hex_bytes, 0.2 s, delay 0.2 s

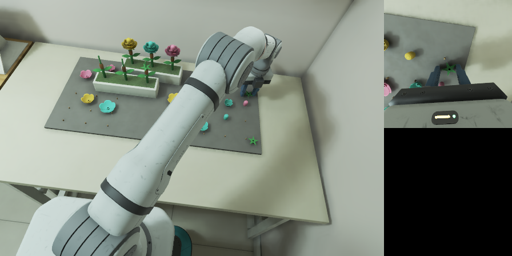R 286 712 636, 0 100 0, 99 0 12, 39. Base. Camera 738, 7 84 54, 100 -8 0

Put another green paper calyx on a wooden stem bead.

800800800800800800B25800800800
